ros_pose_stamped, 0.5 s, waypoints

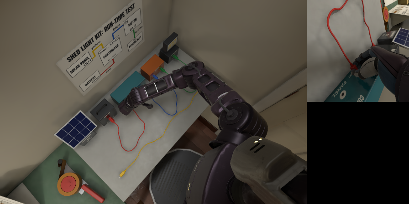R 486 -213 45, 28 -45 -85, 29 88 -38, 9, tips 14 27 105, 20 48 106, 5 48 105, -9 36 47, -18 35 43. Base. Camera 227 45 1075, 14 -30 -94, -91 -41 0
pose: {position: {x: 0.4861, y: -0.2126, z: 0.0454}, orientation: {x: 0.114, y: 0.954, z: -0.217, w: 0.172}}
gripper: {position: 0.0090}
thumb: {thumb_x: 0.0135, thumb_y: 0.0268, thumb_z: 0.1046}
index: {index_x: 0.0200, index_y: 0.0485, index_z: 0.1057}
middle: {middle_x: 0.0054, middle_y: 0.0483, middle_z: 0.1053}
ring: {ring_x: -0.0088, ring_y: 0.0357, ring_z: 0.0467}
little: {little_x: -0.0183, little_y: 0.0347, little_z: 0.0429}
base: {forward: 0.0000, left: 0.0000, turn_left: 0.000}

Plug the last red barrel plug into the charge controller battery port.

pose: {position: {x: 0.4887, y: -0.2142, z: 0.0463}, orientation: {x: 0.114, y: 0.954, z: -0.217, w: 0.172}}
gripper: {position: 0.0000}
thumb: {thumb_x: 0.0137, thumb_y: 0.0485, thumb_z: 0.0964}
index: {index_x: 0.0182, index_y: 0.0381, index_z: 0.1015}
middle: {middle_x: 0.0045, middle_y: 0.0388, middle_z: 0.1008}
ring: {ring_x: -0.0090, ring_y: 0.0359, ring_z: 0.0463}
little: {little_x: -0.0177, little_y: 0.0338, little_z: 0.0438}
